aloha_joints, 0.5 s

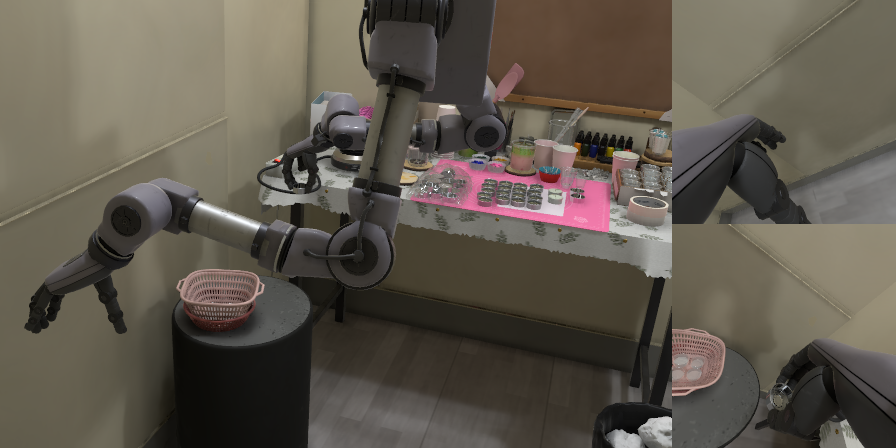R joints -34 18 125 -10 -61 43, 298 -371 808, 0 0 -100, 89 -45 0, 31, tips 15 23 124, 22 69 126, 5 69 125, -12 43 55, -28 40 50. L joints 0 23 104 20 -66 6, 487 386 829, 0 0 -100, -100 0 0, 96, tips 15 12 123, 26 -105 124, 5 -106 125, -16 -106 122, -40 -102 103. Torso joints 471. Base. Camera -18 1316 1421, 12 -92 -38, -99 -15 5
[0.001, 0.402, 1.819, 0.350, -1.157, 0.105, 1.00, 0.015, 0.012, 0.123, 0.026, -0.105, 0.124, 0.005, -0.106, 0.125, -0.016, -0.106, 0.122, -0.040, -0.102, 0.103, -0.590, 0.308, 2.189, -0.171, -1.071, 0.749, 0.32, 0.015, 0.023, 0.124, 0.022, 0.069, 0.126, 0.005, 0.069, 0.125, -0.012, 0.043, 0.055, -0.028, 0.040, 0.050, 0.471, 0.000, 0.000, 0.000]

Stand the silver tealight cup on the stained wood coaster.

[0.000, 0.400, 1.819, 0.347, -1.157, 0.105, 1.00, 0.015, 0.012, 0.123, 0.026, -0.105, 0.124, 0.005, -0.106, 0.125, -0.016, -0.106, 0.122, -0.040, -0.102, 0.103, -0.698, 0.473, 2.268, -0.146, -1.078, 0.919, 0.17, 0.016, 0.033, 0.122, 0.022, 0.063, 0.124, 0.005, 0.065, 0.124, -0.012, 0.042, 0.056, -0.027, 0.040, 0.051, 0.471, 0.000, 0.000, 0.000]
